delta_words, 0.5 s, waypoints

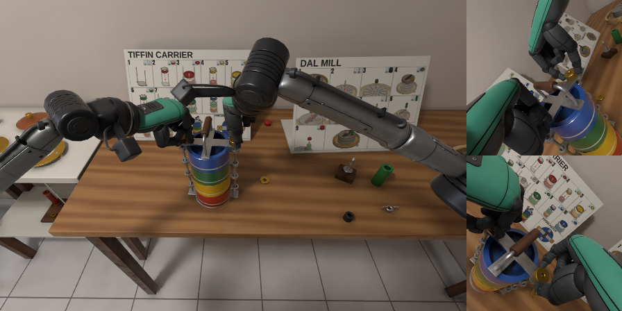R 2 323 368, 0 100 0, -20 0 98, 10, tips 11 30 125, 18 65 126, 6 44 69, -10 41 63, -21 40 56. L -101 330 370, 25 93 26, -66 36 -66, 0, tips 21 -44 80, 17 -51 125, 7 -44 75, -10 -40 66, -22 -39 59. Base. Head 0 42. Camera 543, 0 72 70, 100 0 0

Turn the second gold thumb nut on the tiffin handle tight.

R down 1 away 1 tipaway 0 open 8t505494500i496505500m500500500r500500500l500500500 L left 1 down 11 tipnear 1 tipleft 1t500500500i500498500m500500500r500500500l500500500 B500500500
